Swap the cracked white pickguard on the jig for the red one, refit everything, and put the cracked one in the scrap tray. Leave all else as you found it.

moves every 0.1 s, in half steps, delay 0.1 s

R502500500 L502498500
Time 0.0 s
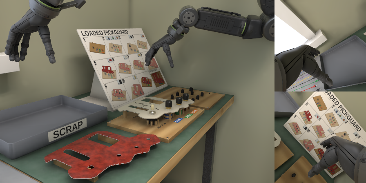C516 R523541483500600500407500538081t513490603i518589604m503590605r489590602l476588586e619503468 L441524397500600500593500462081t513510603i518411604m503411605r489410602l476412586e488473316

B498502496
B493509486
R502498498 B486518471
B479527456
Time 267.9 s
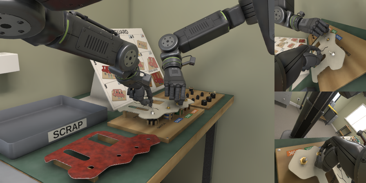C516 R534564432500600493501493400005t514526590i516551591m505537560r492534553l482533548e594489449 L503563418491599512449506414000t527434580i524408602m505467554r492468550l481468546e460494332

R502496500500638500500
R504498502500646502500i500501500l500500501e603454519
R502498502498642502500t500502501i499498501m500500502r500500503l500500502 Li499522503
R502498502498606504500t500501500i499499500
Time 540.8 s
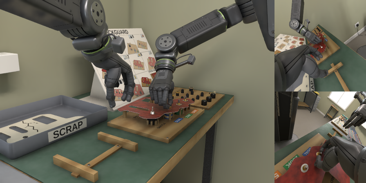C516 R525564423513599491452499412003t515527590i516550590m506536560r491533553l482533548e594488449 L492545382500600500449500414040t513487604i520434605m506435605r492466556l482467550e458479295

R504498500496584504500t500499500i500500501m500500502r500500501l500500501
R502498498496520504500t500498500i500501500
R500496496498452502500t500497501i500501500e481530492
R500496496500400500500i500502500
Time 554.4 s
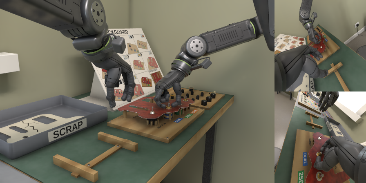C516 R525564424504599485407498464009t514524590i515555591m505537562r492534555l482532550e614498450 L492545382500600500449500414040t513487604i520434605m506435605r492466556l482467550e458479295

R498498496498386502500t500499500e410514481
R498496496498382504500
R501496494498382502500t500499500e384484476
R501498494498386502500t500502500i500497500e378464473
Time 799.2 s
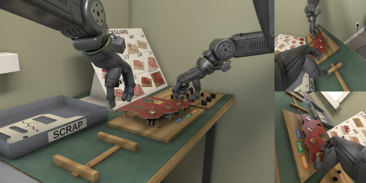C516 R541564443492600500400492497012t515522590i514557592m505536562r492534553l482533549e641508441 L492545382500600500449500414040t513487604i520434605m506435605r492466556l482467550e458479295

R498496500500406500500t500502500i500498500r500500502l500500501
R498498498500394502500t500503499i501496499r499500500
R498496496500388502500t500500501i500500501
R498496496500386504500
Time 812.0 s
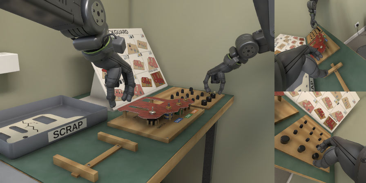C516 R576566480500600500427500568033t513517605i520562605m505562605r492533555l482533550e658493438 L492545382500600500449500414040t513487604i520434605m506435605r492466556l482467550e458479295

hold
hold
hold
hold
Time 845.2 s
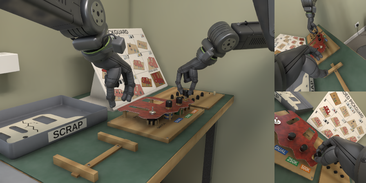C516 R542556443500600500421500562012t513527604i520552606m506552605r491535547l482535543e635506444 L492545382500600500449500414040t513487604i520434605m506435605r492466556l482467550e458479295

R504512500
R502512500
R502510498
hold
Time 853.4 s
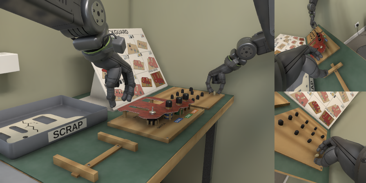C516 R580568490499600500427499568021t513523604i520556605m505556605r492534555l482534549e657494439 L493545382500600500449500414040t513487604i520434605m506435605r492466556l482467550e458479295

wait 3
R500500498t500502500i500498500m500498500l501499501
R500502498t500505499r500500499l501499500
R500504498t500502500r500500501l500499501
R500504498t500501500r500500501
Rt500504499i499498499m500498499r500500499l500500499
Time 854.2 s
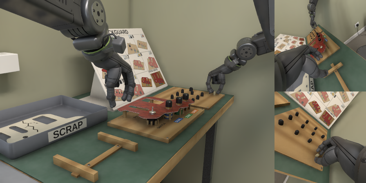C516 R580568490499600500427500568016t513526604i520554605m505554605r492534556l482532550e657494439 L492545382500600500449500414040t513487604i520434605m506435605r492466556l482467550e458479295

Rt501500500i500499500m501500500r500500499l500501500
Rt500503499i500498500m500498500r500500498l500501499
Rt500499501i500500501m500499501r500500501l500500501
Rt500502501i500496501m500496501r500500501
Rt500502501i500495500m500496500
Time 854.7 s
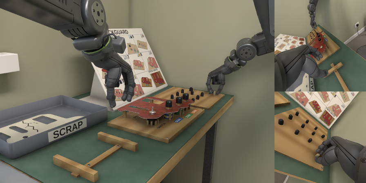C516 R580569490499600500427500568012t513528604i520553605m505552605r492534555l482533549e656495439 L493545382500600500449500414040t513487604i520434605m506435605r492466556l482467550e458479295

Rt500504500i500493500m500495500
Rt500505500i500493500m500494500
Rt500505500i500494500m500495500
Rt500502499i500496498m500499499
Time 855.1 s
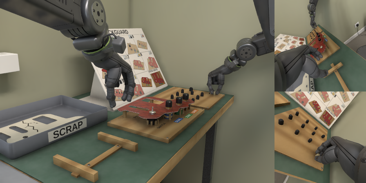C516 R580569490499600500427500568004t513530605i520547606m505547606r492534556l482533550e656495439 L492545382500600500449500414040t513487604i520434605m506435605r492466556l482467550e458479295

Rt500506497i499496498m500498498r500500499l501500499
R500498498t501507497r500500498l501500498
R500494498t501507498i499500499r500500497
R500490498t502506498l500500498
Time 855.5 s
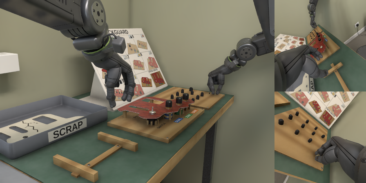C516 R580569490500600500427500568002t512530604i520543606m505546605r492534555l482533549e656495439 L492545382500600500449500414040t513487604i520434605m506435605r492466556l482467550e458479295

R500486498r500500498
R500482498r500501498l500501498
R502478498e502484504
R502470498
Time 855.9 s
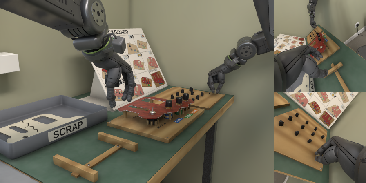C516 R580567490499600500427500568002t512530604i519543606m505546605r492534552l482533547e657494439 L493545382500600500449500414040t513487604i520434605m506435605r492466556l482467550e458479295

R502460498
R495452491500498500500
R486446480500496500500
R466446458500492500500
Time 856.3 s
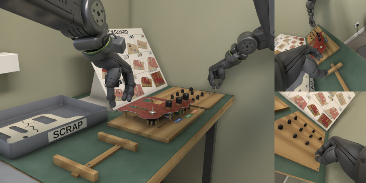C516 R580562490500600500427500568002t512530604i519543606m505546605r492534551l482534546e658491439 L492545382500600500449500414040t513487604i520434605m506435605r492466556l482467550e458479295

R443452432500490500500
R421462407500486500500
R409470392500486500500
R403476385500484500500
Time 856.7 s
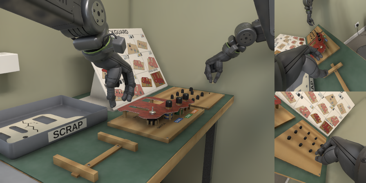C516 R573555482500600500424499565002t512530604i519543606m505546605r492534551l482534546e658490440 L493545382500600500449500414040t513487604i520434605m506435605r492466556l482467550e458479295

R400480383500484500500t502507498i500500499
R400484381500484500500i500500499
R400488379500484502500i500500499r500501499e425536524
R400490379500484502500i500500499e415538523
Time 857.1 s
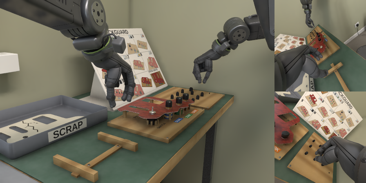C516 R560552467500600501419500559002t512530604i520543606m505546605r492534551l482534546e651495442 L492545382500600500449500414040t513487604i520434605m506435605r492466556l482467550e458479295

R400490381500482502500e405540520
R400492381498482500500
R400494381498482500500
R400498381500484500500
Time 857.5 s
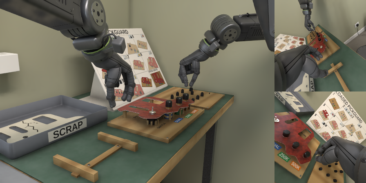C516 R542550446500600500414499551002t512530604i520543606m505546605r492535550l482534546e638501446 L492545382500600500449500414040t513487604i520434605m506435605r492466556l482467550e458479295

R400498379500484500500
R404500383500484502500
R409502390500484502500t503506499e381530484
R422504403500484500500e395516485
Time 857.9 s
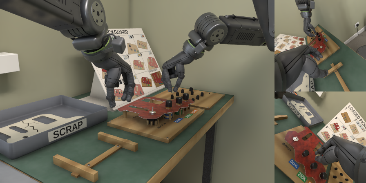C516 R528550430500600500410500544002t512530604i520543606m505546605r492535550l482534546e619509445 L492545382500600500449500414040t513487604i520434605m506435605r492466556l482467550e458479295

R436504421500484500500e410498491
R454508441500486500500e434490495
R470510461500486502500
R482514476500490502500
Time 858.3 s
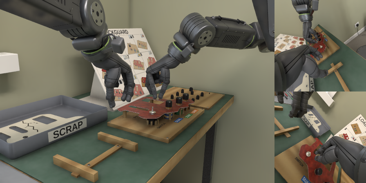C516 R516551416500600500407500536002t513530605i520543606m505546605r492535550l482534546e604510443 L492545382500600500449500414040t513487604i520434605m506435605r492466556l482467550e458479295

R493512489
R499510494
R502506498
Rt501507498i500500499m500499500
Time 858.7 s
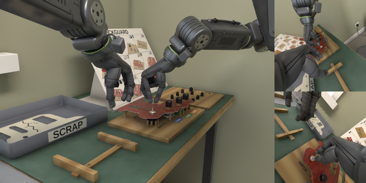C516 R513553412500600500405500531002t513530605i520543606m505546605r492535550l482534546e601510443 L492545382500600500449500414040t513487604i520434605m506435605r492466556l482467550e458479295

hold
hold
hold
hold
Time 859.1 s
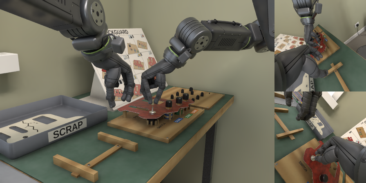C516 R513554412499600500405499531002t513530605i520543606m505546605r492535550l482534546e601510442 L492545382500600500449500414040t513487604i520434605m506435605r492466556l482467550e458479295

R502500500498500502500
R504500500496500504500
R504502502493500505500
R504504502491500505500
R504508500
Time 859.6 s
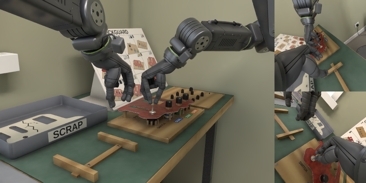C516 R513554412498600498405499531002t513530605i520543606m505546605r492535550l482534546e602510443 L492545382500600500449500414040t513487604i520434605m506435605r492466556l482467550e458479295

R504508500
R504508498
R502508498
hold
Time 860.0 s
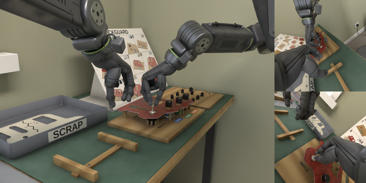C516 R513555412497600496405498531002t513530605i520543606m505546605r492535550l482534546e604511442 L492545382500600500449500414040t513487604i520434605m506435605r492466556l482467550e458479295

hold
hold
hold
R502504500t501511497i500499499m500497499
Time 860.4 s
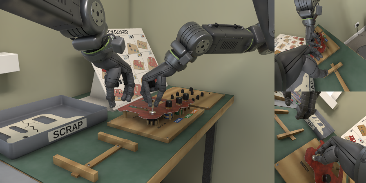C516 R513556412497600496405498531002t513530605i520543606m505546605r492535550l482534546e604512442 L492545382500600500449500414040t513487604i520434605m506435605r492466556l482467550e458479295

R502506500t502516494i499496498m499495497l500500499
R502510500t502517493i499496497m499494497r499500498l500500498
R502512500
R502514500t501514495i498493496m500494497r500501498l500501498
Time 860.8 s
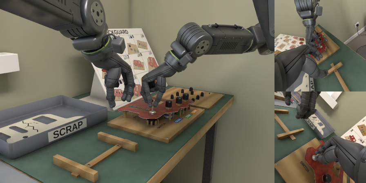C516 R513556412497600496405498531000t513532604i520543606m505545605r492535550l482534546e604512442 L492545382500600500449500414040t513487604i520434605m506435605r492466556l482467550e458479295

R502514500t501512496r500501498
hold
hold
R500504500t500513495i499496499
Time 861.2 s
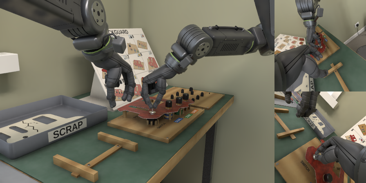C516 R513558412497600496405498531000t514533604i520542604m505545604r492536547l482535543e604512442 L493545382500600500449500414040t513487604i520434605m506435605r492466556l482467550e458479295

R502500500t500513495i498495498
R502498500t500507497i499500499m500500499r500500501l500500501
Rt499497500i501507501m500506501r500498505l501498503
Rt498491501i501512501m501511501l501498506
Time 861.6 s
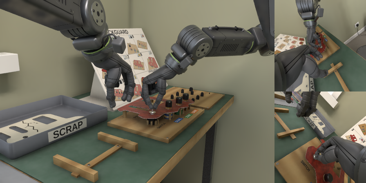C516 R513558412497600496405498531000t514533604i520542605m505544604r491536547l482535543e604513442 L492545382500600500449500414040t513487604i520434605m506435605r492466556l482467550e458479295

Rt498490501i501512501m501511502r500499506
Rt499491500i499509500l500500503
R502498498t500496500i499503500m500502500r500500502
Rt500499500r500500501l500500501
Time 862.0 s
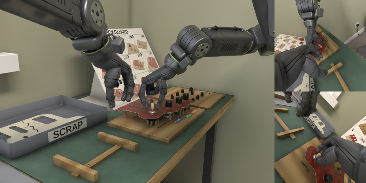C516 R513558412497600496405498531019t512524604i520555605m506556606r492534554l482533549e604513442 L492545382500600500449500414040t513487604i520434605m506435605r492466556l482467550e458479295

hold
hold
R502492500
R502484500
R504474498
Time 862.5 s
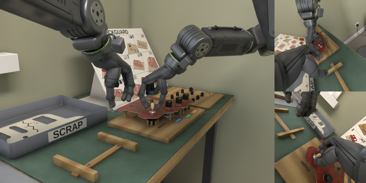C516 R513558412497600496405498531020t513523604i520556605m505556605r492534555l482533550e604513442 L492545382500600500449500414040t513487604i520434605m506435605r492466556l482467550e458479295

R504472498
hold
R502492500
hold
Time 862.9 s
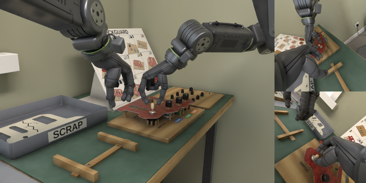C516 R513555412497600496405498531020t513523604i520555605m505556605r492534555l482533550e604511442 L492545382500600500449500414040t513487604i520434605m506435605r492466556l482467550e458479295

hold
Rt500505500i500495500m500495500
hold
Rt500505500i500495500m500495500
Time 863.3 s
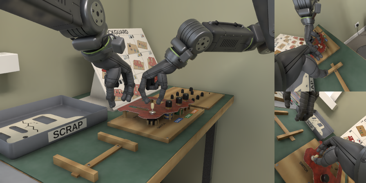C516 R513554412497600496405498531016t513525605i520553605m505553605r492534555l482533550e604511442 L492545382500600500449500414040t513487604i520434605m506435605r492466556l482467550e458479295

Rt500505500i500495500m500495500
Rt500504500i500495500m500495500
Rt500505500i500494500m500495500
Rt500505500i500494500m500495500
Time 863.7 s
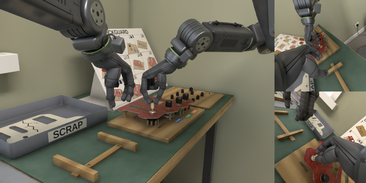C516 R513554412497600496405498531004t513530605i520547606m505547605r492534555l482533550e604511442 L492545382500600500449500414040t513487604i520434605m506435605r492466556l482467550e458479295

Rt500505500m500495500
R502502500t500502499i500498499m500499499
R504506500t501507497i499496498m499496497l500500499
R504512498r500500499
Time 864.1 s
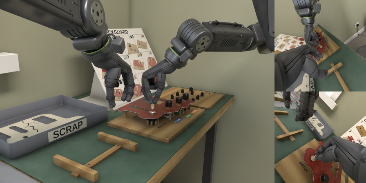C516 R513554412497600496405498531000t513533605i520541605m506545606r492534555l482533550e604511442 L492545382500600500449500414040t513487604i520434605m506435605r492466556l482467550e458479295

R504516498t501509497i499497499m499494498r500500498l500500498
R502520498m500495499
R502522498r500500498
R502520500
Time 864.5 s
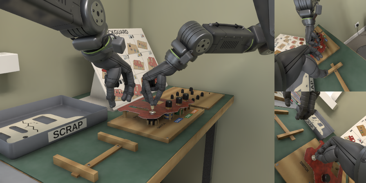C516 R513555412497600496405498531000t513534604i519539605m505545606r492534553l482533548e604512442 L492545382500600500449500414040t513487604i520434605m506435605r492466556l482467550e458479295

R502520500m500494497
R500516500t501509497
Rt501511497i499497499m500493497l501501499
R502510500t501512496
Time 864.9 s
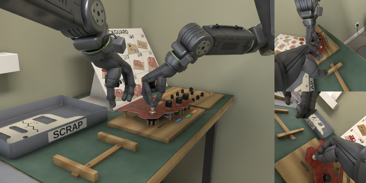C516 R513556412496600496405498531000t513534604i519539605m505545606r492534552l482533548e604512442 L493545382500600500449500414040t513487604i520434605m506435605r492466556l482467550e458479295

R502500500t501513495i499496498m499492496r500500499
R502490500t501507498i499498499m499496498e497490506
R500482498t500499500i500499500m500499500r500500501l500499501
R500478500t500498500i500501500m500501499r500500501
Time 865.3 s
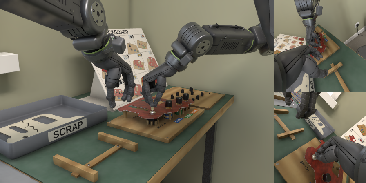C516 R513556412497600495405499531000t512534604i519540605m505545606r492534552l482534547e604512442 L492545382500600500449500414040t513487604i520434605m506435605r492466556l482467550e458479295

R502480500t500497500m500501499
R504488498t500495500i500506501m500505500
R504494498t500490500i500515501m500509500r500500502l500500501
Ri501515501m500509500
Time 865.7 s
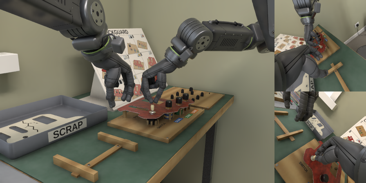C516 R513554412497600496405498531003t512530604i519543605m505548606r492534553l482533548e604511443 L492545382500600500449500414040t513487604i520434605m506435605r492466556l482467550e458479295

Rt500495500i500510500l500500501
Rr500500501l500500501
Ri500501500
R502490498t500496500i500504500m500504500r500500501 L504496498t500506500i500494500m500494500
R502474498t500490500i500510500m500510499 L506494497t500510500i500490500m500490500
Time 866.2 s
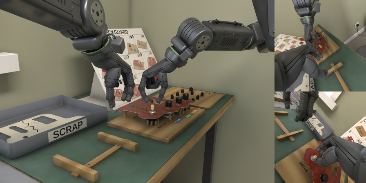C516 R513553412497600496405498531020t512523604i520556605m505556606r492534555l482533549e604510443 L492545382500600500449500414040t513487604i520434605m506435605r492466556l482467550e458479295

R506454501t500485501i500514500m500514500 L511490495
R510436505502502500500t500483500i500516500m500516500e496464518 L513486491
R524422517502504498500e507432533 L515482492
R547414535502508498500e529402545 L517480490
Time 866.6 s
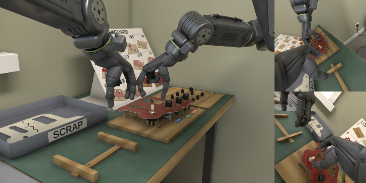C516 R513548412497600496405498532048t512509605i520570606m505570606r492534555l482533550e603508444 L493544381500600500449500414059t513496604i520425605m506425605r492466556l482467550e458479295

R571418556502510498500e562400545 L519480490
R593432572502510498500e601416537 L519480490
R606452581502510498500 L521480490
R614470586502510498500 L519480490
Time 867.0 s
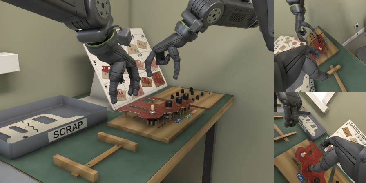C516 R519537418497600497406498535060t512503604i520575606m505576605r492534555l482533550e611494451 L495541380500600500449500414059t513497604i520425605m506425605r492466556l482467550e459478293

R610484584502512496500 L517482490
R599496577502512496500 L515484492
R582504565502512496500 L511488493
R567510551502510498500
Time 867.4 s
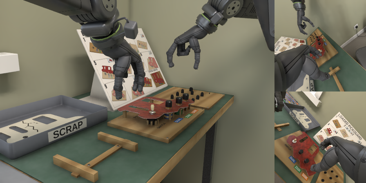C516 R538532432498600499409499541060t512503604i520575606m505576605r492534555l482533550e631489451 L498538378500600500449500414060t513497604i520425605m506425605r492466556l482467550e459477292

R554512542502510498500
R545512533502508498500
R534510524
R521508514500504498500
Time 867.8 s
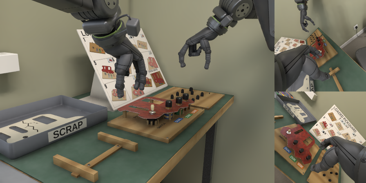C516 R547534440499600500411499546060t512503604i520575606m505576605r492534555l482533550e642487448 L499537378500600500449500414060t513497604i520425605m506425605r492466556l482467550e459477291

hold
hold
hold
hold
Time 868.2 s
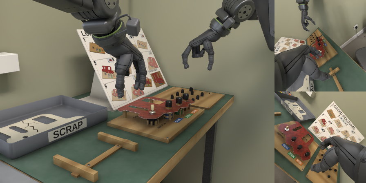C516 R549535442499600500412500547060t512503604i520575606m505576605r492534555l482533550e644487447 L499537378500600500449500414060t513497604i520425605m506425605r492466556l482467550e459477291

hold
hold
hold
hold
